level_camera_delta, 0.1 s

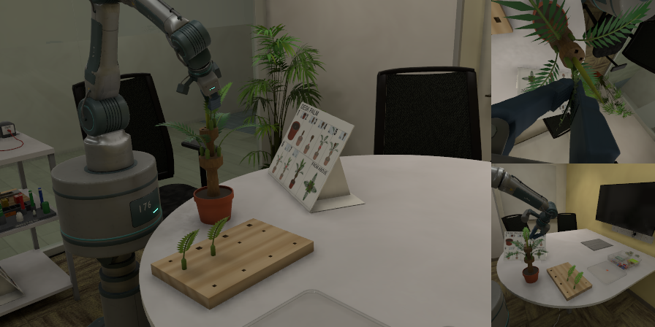R -108 285 1432, 12 78 61, -43 -51 74, 2. Base. Camera 652, -2 31 95, 100 5 0

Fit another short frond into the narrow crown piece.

R500500500500500499520 B500500500
